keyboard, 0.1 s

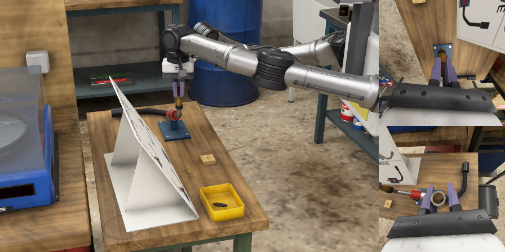R -79 628 1722, -74 56 -37, -45 0 89, 24. L -43 637 1527, 0 100 0, -100 0 3, 9. Base. Camera 829, -1 45 90, 100 1 0

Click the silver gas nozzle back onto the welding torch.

R> x24 L> e12 x8
